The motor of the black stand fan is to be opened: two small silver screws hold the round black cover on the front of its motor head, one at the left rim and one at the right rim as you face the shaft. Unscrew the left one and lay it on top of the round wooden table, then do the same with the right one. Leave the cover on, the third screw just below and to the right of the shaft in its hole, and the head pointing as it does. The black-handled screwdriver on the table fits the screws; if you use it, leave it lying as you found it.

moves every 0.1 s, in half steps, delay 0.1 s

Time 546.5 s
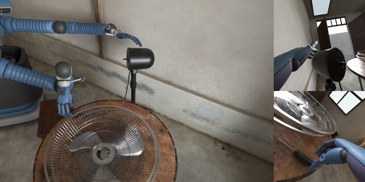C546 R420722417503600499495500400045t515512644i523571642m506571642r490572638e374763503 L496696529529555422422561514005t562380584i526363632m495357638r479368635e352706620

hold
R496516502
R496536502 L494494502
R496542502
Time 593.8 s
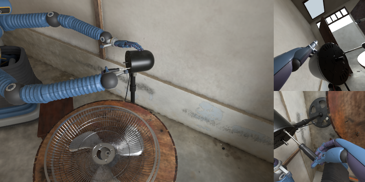C546 R467693469473506596500600493021t514525644i524562643m506561643r489547636e358687416 L501699513553562443431571513008t562380584i524362630m504353636r485364631e350683606

R503496501 L488516487r507512505
Li500513507m497513507r503513506
R502496504 L486516486i496512506m493513507r499513506
Li492512506m491513506r495513506
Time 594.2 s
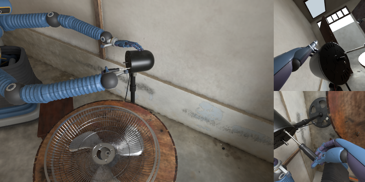C546 R467693469473506596500600493021t514525644i524562643m506561643r489547636e358688416 L502699513553562442430571511007t562380584i530363631m510354636r491365631e350683606

Li491512506m491513506r493513506
L487520488i491512506m491513506r493513506
L485526489m493513506r495512506
R503496503 L485530491i497512506m495513506r499512506
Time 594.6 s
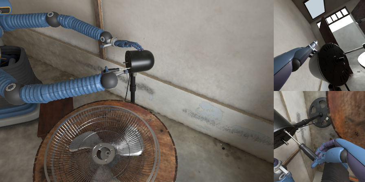C546 R467693469473506596500600493021t514525644i524562643m506561643r489547636e358687416 L501699512554562442431571512006t562380584i522363631m503354636r484366631e350683606

L487532490i501512507m499513507r504512506
L487534488i505513507m503513507r508513506
R504498500 L486534486i507513507m505513507r509513506
R504496500 L483534485i507513507m505513507r509513506
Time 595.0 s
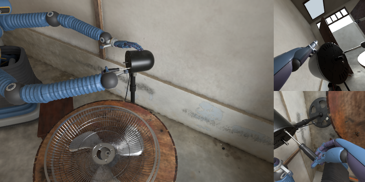C546 R467693469473506596500600493021t514525644i524562643m506561643r489547636e359687416 L501700513554562443432572513010t562380584i523359629m504351634r485362630e350682607

R505496502 L482536482i505513507r507513506
L481534480i502513507m498513507r503513506
R503496503 Lm493513508r499513507
Lm490513508
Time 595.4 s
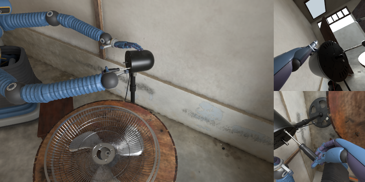C546 R467693469473507596500600493021t513525644i524562643m506561643r489547636e359688416 L501701513554561442431571511013t562380584i530356627m511347632r492359627e350681606

Lm491514508
Lr501515508
hold
hold
